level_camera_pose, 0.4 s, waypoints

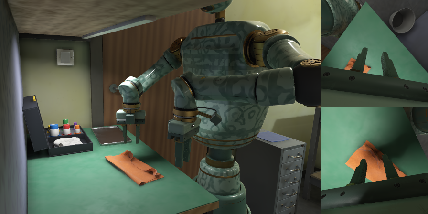R -109 328 954, 1 100 -1, 100 -1 3, 37. L 71 286 670, -1 100 1, -52 0 -86, 34. Base. Camera 404, 1 19 98, 100 -3 0
R473582489501600499600499503037 L518572417499600501448500414034 B500500500

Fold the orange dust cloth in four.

R469582488502600498596498474037 L522568405499600500460500408034
